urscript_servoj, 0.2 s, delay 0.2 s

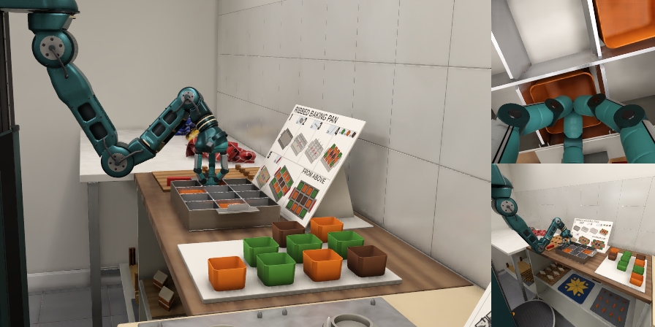R joints -6 21 116 -24 -103 -154, 497 0 52, 0 0 -100, -84 54 0, 2, tips 0 -10 152, 8 5 153, -8 5 152. Torso joints 644. Base. Camera 498 -1560 424, 6 98 -20, 100 -6 2
servoj([-0.1052, 0.3721, 2.0273, -0.4225, -1.7965, -2.6904])
rq_move(251)
set_thumb([0.000, -0.010, 0.152])
set_index([0.008, 0.005, 0.153])
set_middle([-0.008, 0.005, 0.152])
set_torso([0.644])
set_base([0.000, 0.000, 0.0000])

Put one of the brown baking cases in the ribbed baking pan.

servoj([-0.0963, 0.3856, 2.0352, -0.4194, -1.8140, -2.7047])
rq_move(250)
set_thumb([0.000, -0.009, 0.152])
set_index([0.008, 0.004, 0.153])
set_middle([-0.009, 0.005, 0.152])
